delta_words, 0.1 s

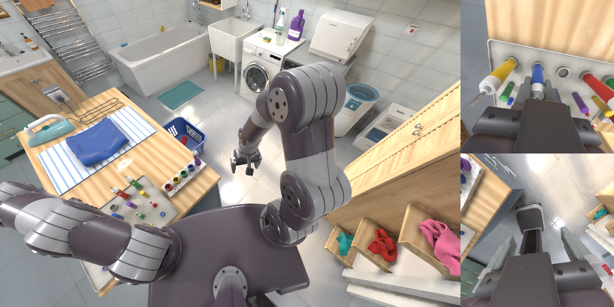R 66 623 329, 0 100 0, 98 0 21, 94. L -683 786 159, 1 100 -1, 66 0 75, 27. Base. Camera 894, 0 84 54, 100 0 0

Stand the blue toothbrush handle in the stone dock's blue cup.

R right 0 tipaway 0 L right 1 up 16 away 1 tipaway 0 close 5 B500500500
